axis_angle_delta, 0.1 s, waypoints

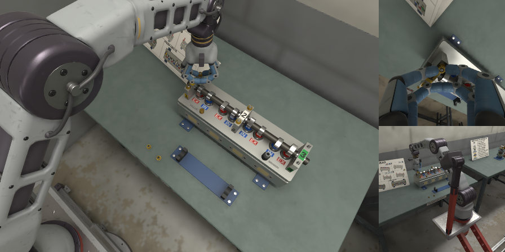R 917 18 1058, -9 -7 -99, 64 -77 0, 10, tips 17 -12 131, 18 14 131, -18 5 129, -18 -5 129. Base. Camera 558 -249 1639, 32 28 -91, 65 -76 -1

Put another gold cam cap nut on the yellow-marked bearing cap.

position: -0.6 1.2 -0.2; rotation: 0.00 0.00 -1.00 41.1; gripper: 0.0; thumb: 0.2 2.2 -1.9; index: -0.2 -3.5 -3.0; middle: 0.0 -3.0 -2.8; ring: 0.0 2.9 -2.7
base: 0.0 0.0 0.0
